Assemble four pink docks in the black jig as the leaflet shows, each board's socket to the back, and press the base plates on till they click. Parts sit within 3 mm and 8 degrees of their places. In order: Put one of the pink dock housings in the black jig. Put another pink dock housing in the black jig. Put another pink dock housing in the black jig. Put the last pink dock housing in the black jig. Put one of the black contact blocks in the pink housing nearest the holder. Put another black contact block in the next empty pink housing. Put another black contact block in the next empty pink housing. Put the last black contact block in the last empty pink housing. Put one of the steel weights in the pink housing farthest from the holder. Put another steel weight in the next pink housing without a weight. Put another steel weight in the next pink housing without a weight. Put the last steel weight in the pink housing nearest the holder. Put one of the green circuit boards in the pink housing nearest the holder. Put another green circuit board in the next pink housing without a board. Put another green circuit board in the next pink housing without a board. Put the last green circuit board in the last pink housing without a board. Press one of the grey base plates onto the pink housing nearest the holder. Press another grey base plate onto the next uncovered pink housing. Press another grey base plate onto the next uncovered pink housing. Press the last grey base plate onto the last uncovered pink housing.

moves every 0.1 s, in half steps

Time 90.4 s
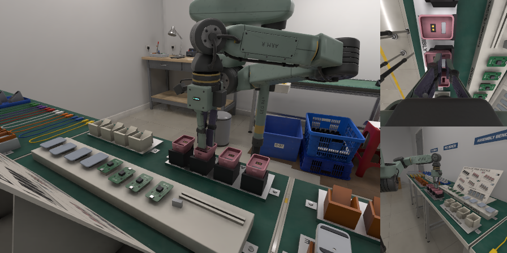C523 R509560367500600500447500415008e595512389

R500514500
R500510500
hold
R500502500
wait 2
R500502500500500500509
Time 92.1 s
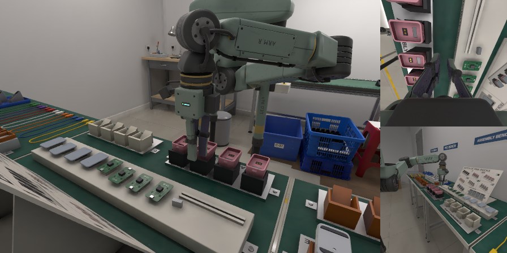C523 R501557348500600501454501411017e584511381

R462502397497486500500
R468508413497488500500
R476516437497490500500
R486520460
R494518480
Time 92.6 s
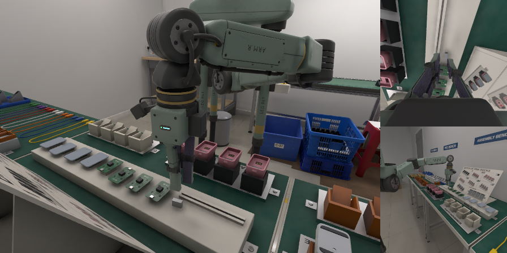C523 R494560328500600501463501407017e570512374

R497512494499498501500
hold
R500502500
hold
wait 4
R500508500
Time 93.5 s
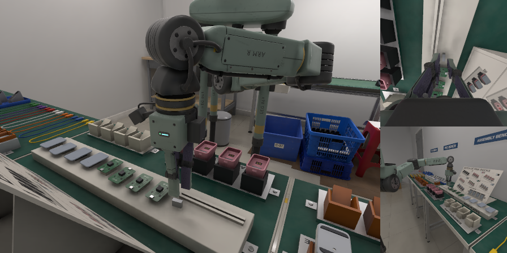C523 R493562327500600500464500407017e570513374

R500518500
R501528499
R500530500500498500500
R500524500
R500514500
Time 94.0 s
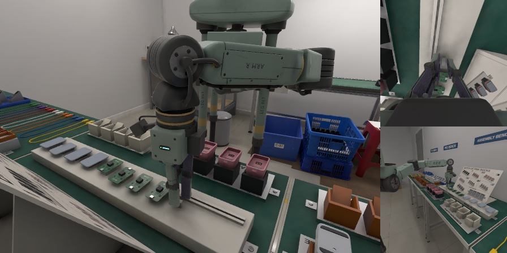C523 R494568327500600500465500406017e570516374

R500508500
hold
hold
R500498500500500500491
hold
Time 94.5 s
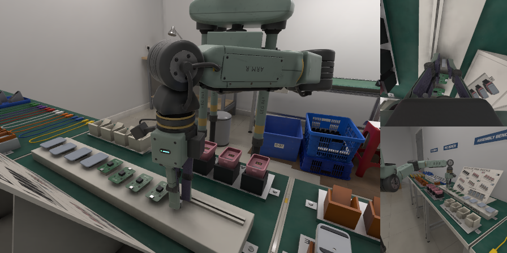C523 R494569327500600500465500406015e571517373

hold
hold
hold
hold
R500500500500500500497
hold
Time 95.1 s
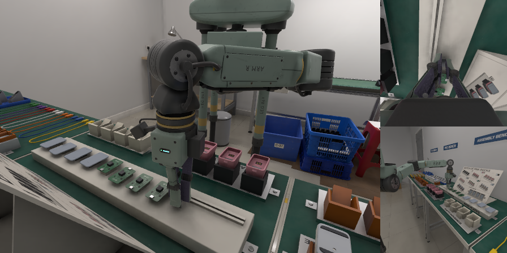C523 R494569327500600500465500406008e571517373

hold
hold
hold
R500484500
R500464503500502500500
